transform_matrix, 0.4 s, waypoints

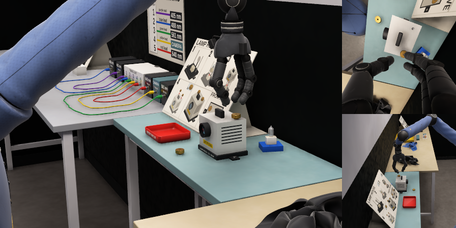R 787 3 171, 0 -1 -100, 94 33 0, 25, tips 0 -24 176, 15 23 178, -15 23 178. Base. Camera 171 -1401 525, 29 92 -25, 95 -31 -3
matrix: -0.330 0.944 -0.002 0.787 0.944 0.330 -0.006 0.003 -0.006 -0.004 -1.000 0.171; gripper: 0.025; thumb: 0.000 -0.024 0.176; index: 0.015 0.023 0.178; middle: -0.015 0.023 0.178
base: 0.000 0.000 0.000

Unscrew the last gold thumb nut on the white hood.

matrix: 0.012 1.000 0.002 0.797 1.000 -0.012 -0.005 -0.003 -0.005 0.003 -1.000 0.173; thumb: 0.000 -0.023 0.177; index: 0.015 0.022 0.178
base: 0.001 0.000 0.001
